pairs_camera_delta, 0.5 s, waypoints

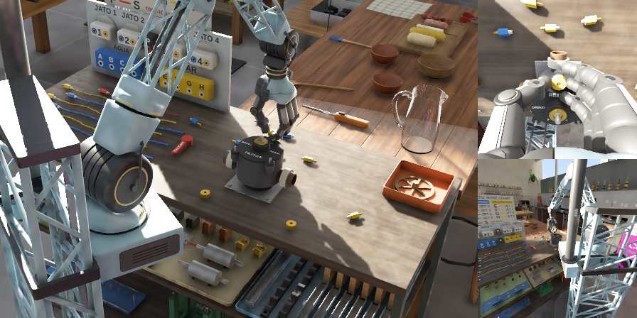R 98 -89 1999, -4 83 55, 86 31 -41, 23, tips 0 -21 176, 30 16 177, 0 25 179, -30 17 177. Base. Camera 2010, 4 -83 -56

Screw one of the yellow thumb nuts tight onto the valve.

position x=+1 y=+0 z=+1 rotation rx=-1.4 ry=+29.2 rz=+19.3 grip=-2 thumb thumb_x=+0 thumb_y=-1 thumb_z=+0 index index_x=+0 index_y=+0 index_z=+0 middle middle_x=+0 middle_y=+1 middle_z=+0 ring ring_x=+0 ring_y=+0 ring_z=+0 | base forward=+0 left=+0 turn_left=+0.0
